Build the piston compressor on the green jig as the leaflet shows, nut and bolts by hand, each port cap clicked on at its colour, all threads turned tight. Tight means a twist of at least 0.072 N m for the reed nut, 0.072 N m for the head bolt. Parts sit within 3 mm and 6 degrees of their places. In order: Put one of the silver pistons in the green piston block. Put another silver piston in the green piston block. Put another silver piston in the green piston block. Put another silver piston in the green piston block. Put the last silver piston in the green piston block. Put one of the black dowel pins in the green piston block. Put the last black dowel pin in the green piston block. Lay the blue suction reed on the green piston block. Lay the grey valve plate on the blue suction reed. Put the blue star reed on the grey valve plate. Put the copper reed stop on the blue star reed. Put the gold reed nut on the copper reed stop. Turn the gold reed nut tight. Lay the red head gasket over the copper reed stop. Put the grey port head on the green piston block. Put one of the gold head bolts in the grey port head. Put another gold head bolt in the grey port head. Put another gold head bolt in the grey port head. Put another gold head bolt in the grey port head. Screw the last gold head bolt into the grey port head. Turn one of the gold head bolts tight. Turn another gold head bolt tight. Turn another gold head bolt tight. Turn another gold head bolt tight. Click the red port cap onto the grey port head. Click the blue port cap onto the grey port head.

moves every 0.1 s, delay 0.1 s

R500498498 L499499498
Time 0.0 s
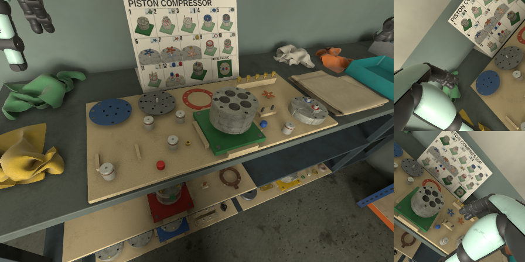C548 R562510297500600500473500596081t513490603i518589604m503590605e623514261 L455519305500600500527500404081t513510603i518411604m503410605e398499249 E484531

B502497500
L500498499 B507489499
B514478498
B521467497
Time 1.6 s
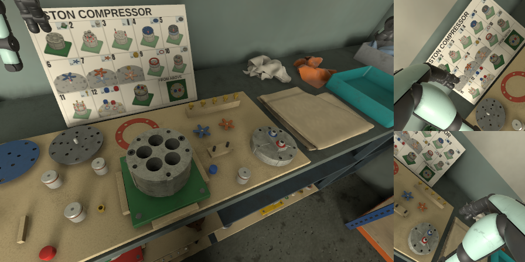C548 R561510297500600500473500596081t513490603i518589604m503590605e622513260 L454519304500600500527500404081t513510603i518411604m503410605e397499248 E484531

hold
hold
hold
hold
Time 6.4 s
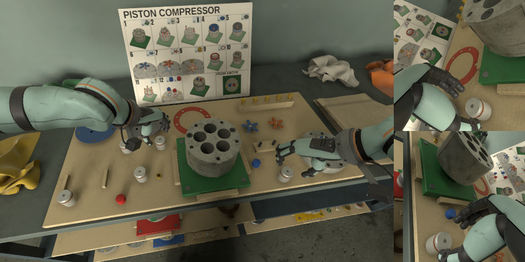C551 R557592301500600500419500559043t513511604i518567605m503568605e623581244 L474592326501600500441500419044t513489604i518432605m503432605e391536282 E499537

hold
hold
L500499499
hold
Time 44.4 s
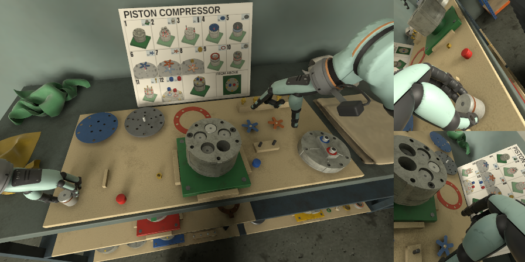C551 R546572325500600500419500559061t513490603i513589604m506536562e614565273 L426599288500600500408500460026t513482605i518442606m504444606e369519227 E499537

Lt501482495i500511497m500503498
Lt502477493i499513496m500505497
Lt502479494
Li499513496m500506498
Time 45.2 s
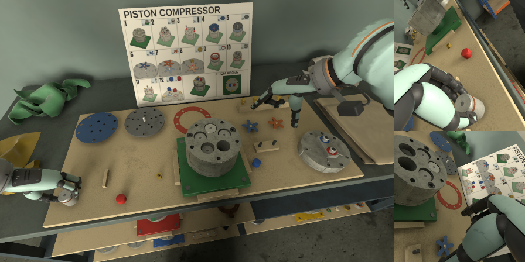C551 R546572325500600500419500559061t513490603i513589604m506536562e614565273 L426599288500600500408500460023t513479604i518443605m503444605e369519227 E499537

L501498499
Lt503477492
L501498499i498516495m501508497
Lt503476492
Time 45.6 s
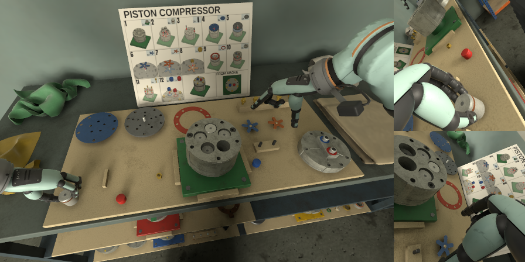C551 R546572325500600500419500559061t513490603i513589604m506536562e614565273 L426599288500600500408500460022t513479604i518443605m503444605e369519227 E499537

Li499517494
hold
L501497499t503475491i500518494
L502487500t503474491i499518494
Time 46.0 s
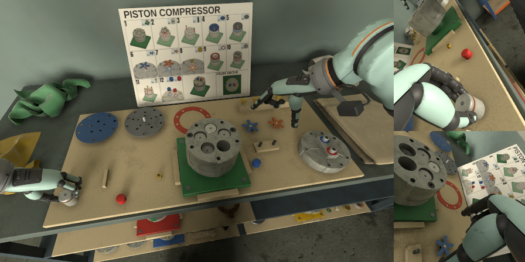C551 R546572325500600500419500559061t513490603i513589604m506536562e614565273 L426599288500600500408500460022t513479604i518444605m504444605e369519227 E499537

L506475501t503474490
L516466502t503473490m500509496
L525461504
L529459506
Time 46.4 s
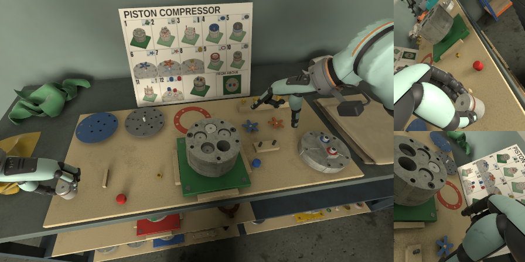C551 R546572325500600500419500559061t513490603i513589604m506536562e614565273 L433585290500600500408500460022t513478604i519444605m503444605e370518227 E499537

L530459506
L531459506
L532460507
L536464508e507500540
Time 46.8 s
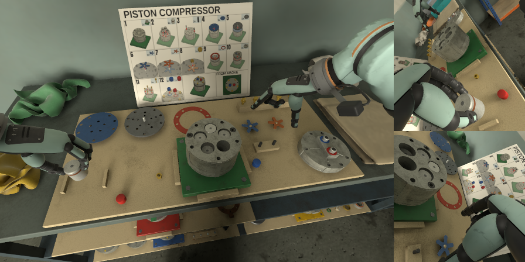C551 R546572325500600500419500559061t513490603i513589604m506536562e614565273 L444569292499600500408499460022t513479604i519444605m503445605e370518233 E499537

L541470508e512497547
L545479509e517496551
L548488509
L550494510
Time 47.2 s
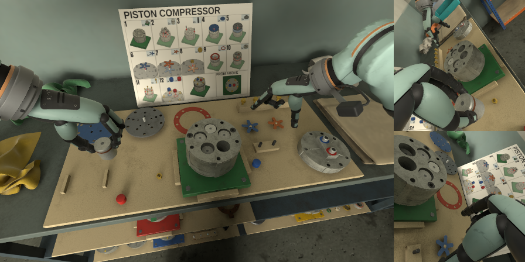C551 R546572325500600500419500559061t513490603i513589604m506536562e614565273 L466558297499600500408499460022t513479604i519444605m503445605e378517259 E499537

L550498510
L550502510
L549505510
L548508510
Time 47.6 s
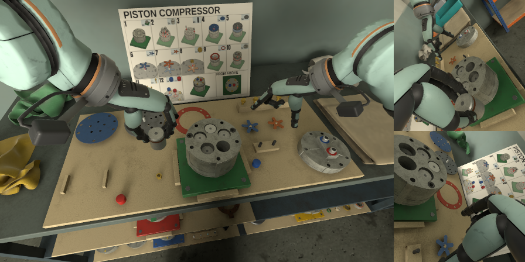C551 R546572325500600500419500559061t513490603i513589604m506536562e614565273 L485559301499600499408499460022t513479604i519444605m503445605e390516275 E499537

L548511510e543501532
L546514509e543505528
L543515509e541509524
L534513507i498519493m501508497
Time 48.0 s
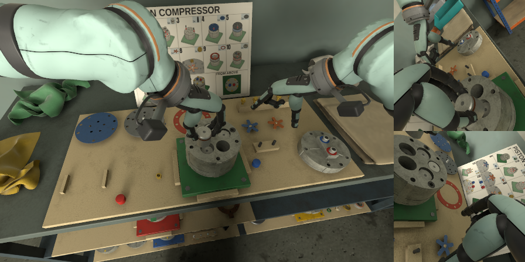C552 R546572325500600500419500559061t513490603i513589604m506536562e614565273 L507564306499600499408499460022t513479604i519444605m503445605e409516289 E499537

L524509505
L512504502
L502501500
hold
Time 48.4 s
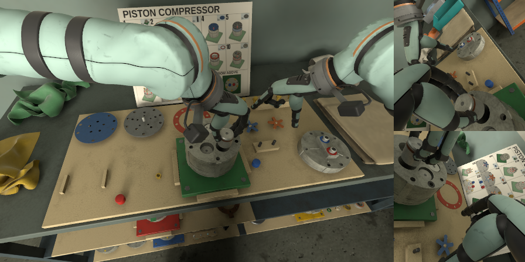C552 R546572325500600500419500559061t513490603i513589604m506536562e614565273 L516567307500600500408499460022t513479604i518444605m504445605e421518295 E499537

hold
hold
hold
hold
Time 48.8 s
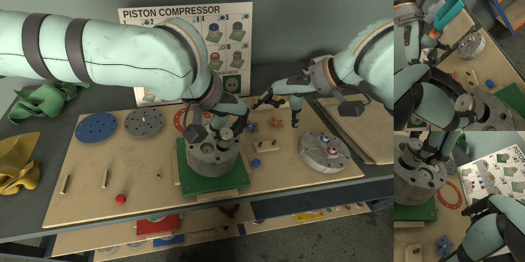C552 R546572325500600500419500559061t513490603i513589604m506536562e614565273 L516567308500600500408500460022t513479604i518444605m504445605e421518295 E499537

L498499499
hold
hold
hold
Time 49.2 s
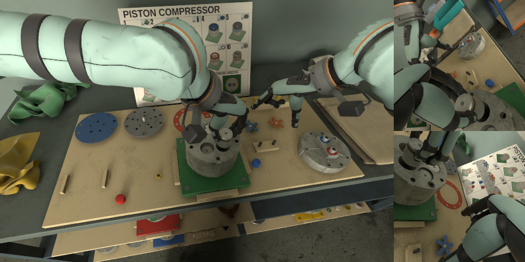C552 R546572325500600500419500559061t513490603i513589604m506536562e614565273 L515568308500600500408500460022t513479604i518444605m504445605e420518295 E499537

L498500497
L498501496
L498501497
L499502498
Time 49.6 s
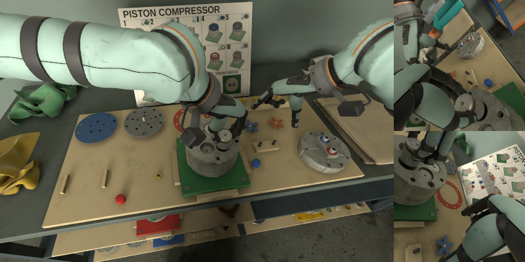C552 R546572325500600500419500559061t513490603i513589604m506536562e614565273 L515568307500600500408500460022t513479604i518444605m504445605e420519295 E499537

L499504499
L499506499
L499504499
hold
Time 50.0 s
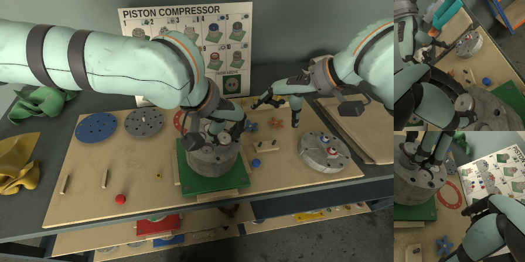C552 R546572325500600500419500559061t513490603i513589604m506536562e614565273 L515571307500600500408500460022t513478604i518443605m504444605e420520295 E499537

hold
L499493499
L499486499
L499488498
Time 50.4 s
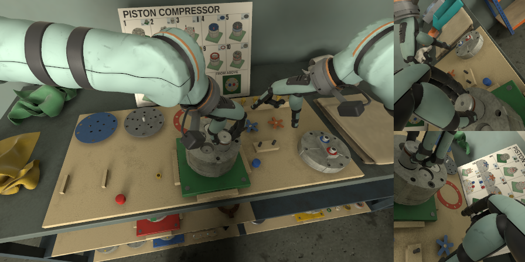C552 R546572325500600500419500559061t513490603i513589604m506536562e614565273 L515569307500600500408500460022t513479604i518444605m504444605e420520295 E499537

L499495498
hold
hold
L499501500499500499500
